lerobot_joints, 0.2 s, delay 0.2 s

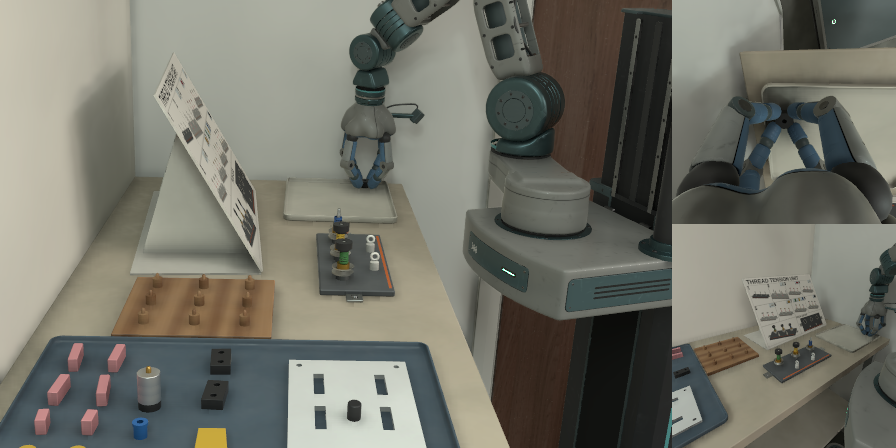R joints 106 -54 13 123 4 41 -81, 200 -432 25, -2 -6 -100, 90 44 -5, 20, tips 0 -19 157, 20 0 157, 0 20 157, -19 0 157. Torso joints 550. Base. Camera 872 1170 504, -34 -89 -32, -94 34 4
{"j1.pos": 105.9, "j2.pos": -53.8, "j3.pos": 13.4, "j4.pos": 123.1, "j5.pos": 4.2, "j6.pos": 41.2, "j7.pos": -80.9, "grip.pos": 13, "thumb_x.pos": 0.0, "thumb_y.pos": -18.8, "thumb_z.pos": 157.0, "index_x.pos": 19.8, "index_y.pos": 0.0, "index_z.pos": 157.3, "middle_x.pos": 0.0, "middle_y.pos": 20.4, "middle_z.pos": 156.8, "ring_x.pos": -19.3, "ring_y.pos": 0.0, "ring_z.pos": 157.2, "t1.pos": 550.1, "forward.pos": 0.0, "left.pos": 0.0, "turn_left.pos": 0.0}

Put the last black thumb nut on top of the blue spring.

{"j1.pos": 104.7, "j2.pos": -55.4, "j3.pos": 8.6, "j4.pos": 124.2, "j5.pos": 4.8, "j6.pos": 45.0, "j7.pos": -80.7, "grip.pos": 4, "thumb_x.pos": 0.0, "thumb_y.pos": -10.3, "thumb_z.pos": 153.2, "index_x.pos": 4.4, "index_y.pos": 0.0, "index_z.pos": 150.0, "middle_x.pos": 0.0, "middle_y.pos": 7.1, "middle_z.pos": 150.3, "ring_x.pos": -4.3, "ring_y.pos": 0.0, "ring_z.pos": 150.0, "t1.pos": 550.1, "forward.pos": 0.1, "left.pos": 0.0, "turn_left.pos": 0.0}
